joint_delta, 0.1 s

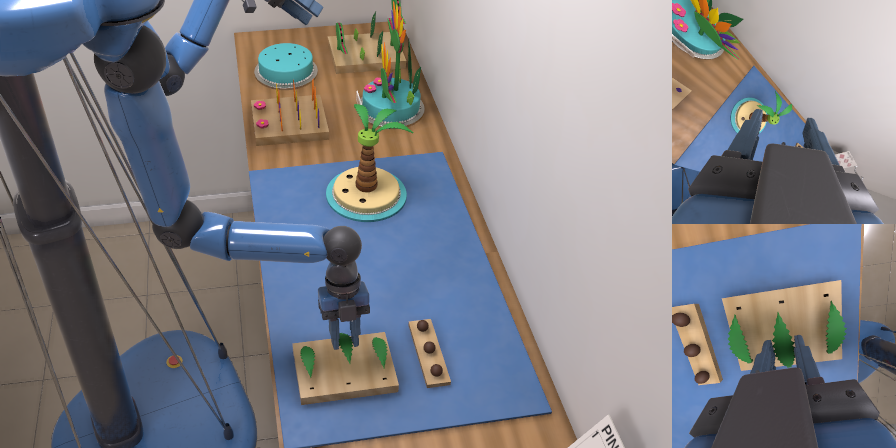R joints 33 -1 96 -13 -90 69, 360 -455 913, -6 -22 -97, -98 22 1, 30. L joints 15 16 127 37 -99 28, 574 212 1268, 67 -44 -60, 10 -75 65, 60. Torso joints 842. Base. Camera -82 -1389 2193, 30 67 -68, 91 -41 0

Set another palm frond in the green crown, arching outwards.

R457520522507439402496 L500500499500500500500 B500500500
